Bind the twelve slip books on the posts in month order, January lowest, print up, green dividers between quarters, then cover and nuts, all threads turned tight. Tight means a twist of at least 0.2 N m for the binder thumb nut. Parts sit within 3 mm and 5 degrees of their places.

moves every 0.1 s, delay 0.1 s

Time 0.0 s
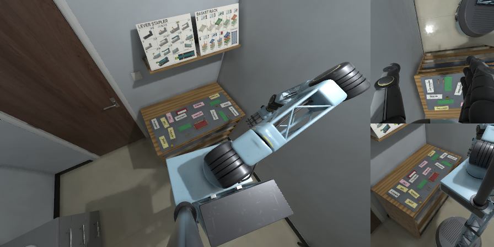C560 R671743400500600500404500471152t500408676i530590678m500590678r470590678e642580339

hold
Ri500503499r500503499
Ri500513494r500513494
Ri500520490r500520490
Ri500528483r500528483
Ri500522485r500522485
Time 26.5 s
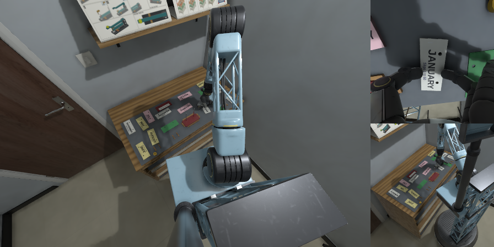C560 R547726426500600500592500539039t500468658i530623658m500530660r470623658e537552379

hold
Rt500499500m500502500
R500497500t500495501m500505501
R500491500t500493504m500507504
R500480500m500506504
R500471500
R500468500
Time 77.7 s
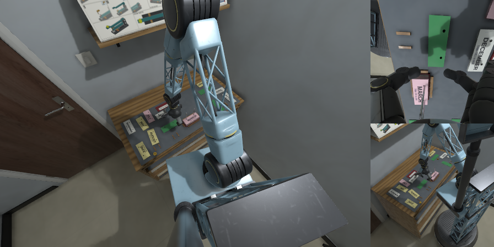C560 R479709379500600501441499581052t500461661i530625657m500536663r470622659e505530352

R478500492r500503498
R490500497
R498500499
hold
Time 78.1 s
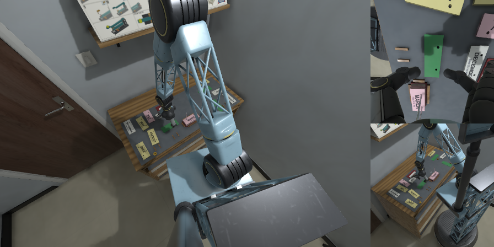C560 R471709376500600500442500581052t500461661i530625657m500536663r470624658e498531349

hold
R500500500
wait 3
R500503500
R500507500
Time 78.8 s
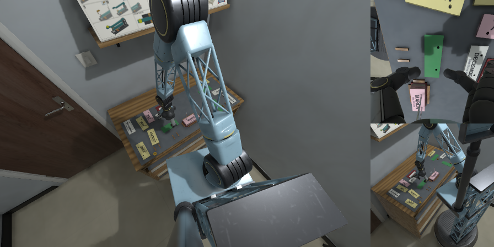C560 R471709376500600500442500581052t500461661i530625657m500536663r470625657e498531349

R499516500
R498524501
R499528501
R500527500
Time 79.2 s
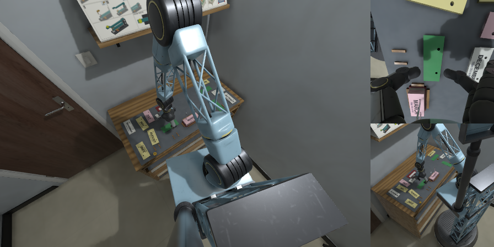C560 R470716376500600500442500581052t500461661i530625657m500536663r470625657e494536353

R500519499500500500500
R500511500t500502497m500499497
R500505500t500505496m500495496
R501504500m500495497
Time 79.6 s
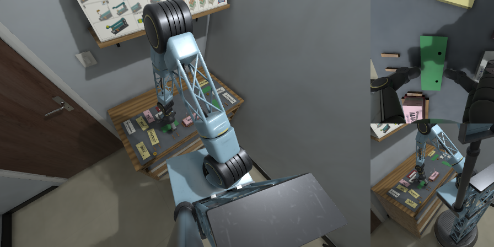C560 R470724376500600500442500581051t500462661i530625657m500536663r470625657e489543357

Rm500496499
Rm500497500
Rt500501500
Rt500502501
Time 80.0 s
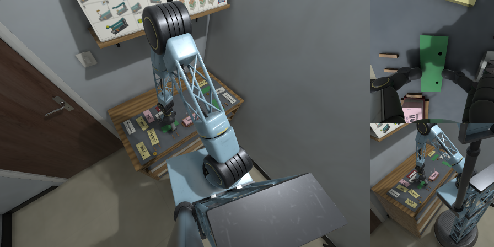C560 R470725376500600500442500581041t500466657i530625657m500531660r470625657e489544357

hold
hold
Rt500501500
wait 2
R500497500t500496500m500504500
R500492500t500494502m500507503
R500482500
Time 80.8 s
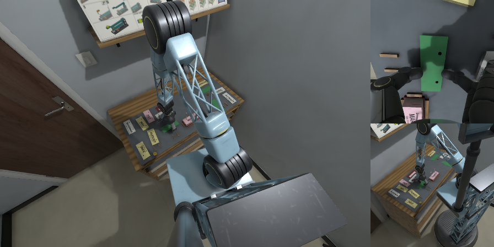C560 R470724376500600500442500581044t500465658i530625657m500533661r470625657e490543356

R500473500m500504503
R500469500
R500473500
R500483500
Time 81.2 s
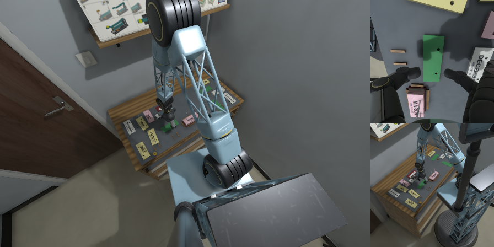C560 R470714376500600500442500581051t500462660i530625657m500537663r470625657e494536352

R500492500
hold
hold
hold
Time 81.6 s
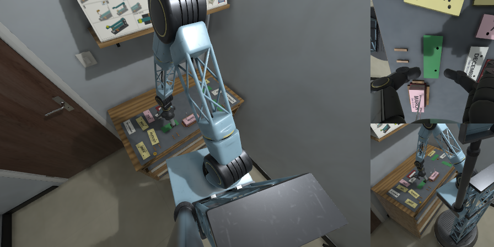C560 R470710376500600500442500581052t500462660i530625657m500537664r470625657e497532349

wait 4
R500505499
R500513499
R500525500
R500533501
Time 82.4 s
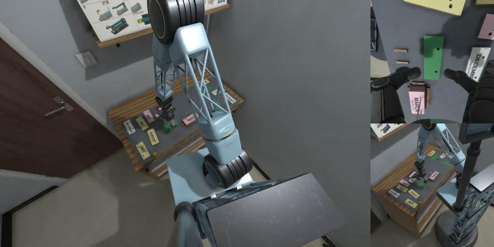C560 R470713376500600500442500581052t500462660i530625657m500537664r470625657e495534351

R501529500
R500518500t500502498m500498497
R500509500t500506498m500495496
R501505500t500505498m500495497
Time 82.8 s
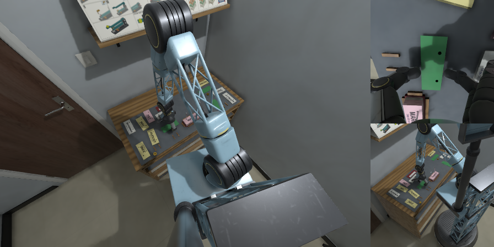C560 R470725376500600500442500581049t500463659i530625657m500536662r470625657e489544357

Rt500503499m500496499
Rm500497500
hold
Rt500501500
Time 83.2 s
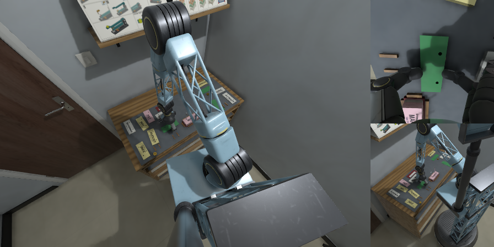C560 R470726376500600500442500581041t500467658i530625657m500531660r470625657e489544357

Rm500499500
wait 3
R500497500t500497500m500504500
R500491500t500494503m500507504
R500481500
